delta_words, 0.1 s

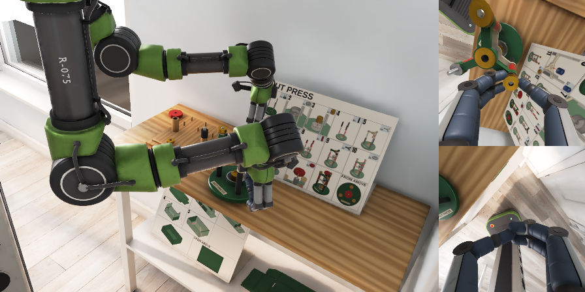R 117 593 676, 0 100 1, 26 0 -97, 0, tips 0 -4 128, 12 4 130, -12 5 130. L 148 569 991, -1 100 -1, 36 1 93, 17, tips 0 18 145, 12 -16 146, -12 -16 146. Base. Camera 770, 4 55 84, 100 -7 0

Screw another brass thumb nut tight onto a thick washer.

R right 0t500500500i500500499m500499500 L right 1 tipaway 1 cw 33 close 15t500484494i500513496m500512496 B500500500
